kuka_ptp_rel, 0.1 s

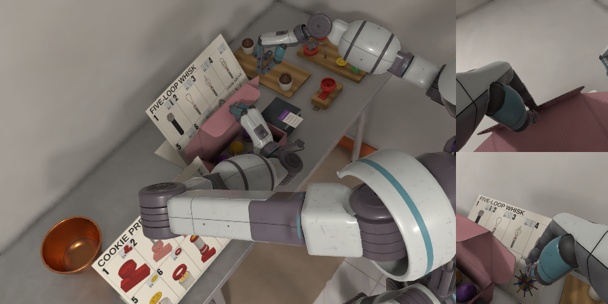R joints 57 21 -43 78 77 -51 -12, 800 58 1016, -2 49 -87, 69 63 34, 0, tips 20 46 152, 27 62 154, 9 54 85. L joints 77 50 -115 118 -50 -104 119, 647 233 1047, 92 22 -32, -30 -14 -95, 0, tips 22 -48 152, 25 -68 155, 9 -56 79. Torso joints 558. Base. Camera -251 564 2159, 56 -18 -81, -43 -90 -10

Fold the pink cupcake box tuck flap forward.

R: PTP_REL {A1 -0.09, A2 -0.05, A3 -0.03, A4 -0.14, A5 0.04, A6 0.03, A7 -0.09}
L: PTP_REL {A1 -0.32, A2 -0.03, A3 0.24, A4 -0.15, A5 -0.06, A6 0.14, A7 -0.01}
L: GRIP(0.1)
